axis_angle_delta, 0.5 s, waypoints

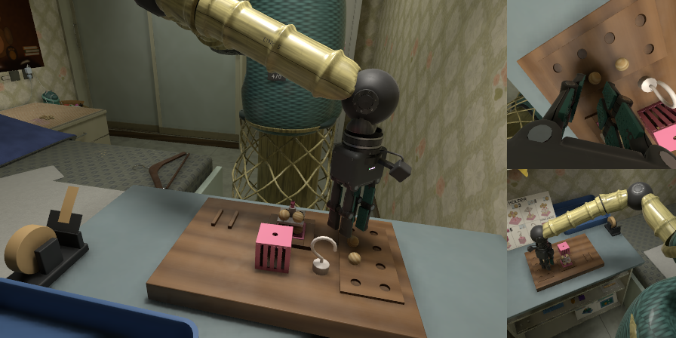R 687 270 88, 0 0 -100, 77 -64 0, 32. Camera 1222 244 417, -87 -27 -41, -30 95 2

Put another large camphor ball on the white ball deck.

position: 0.1 0.0 -2.4; rotation: -0.03 0.94 0.35 0.1
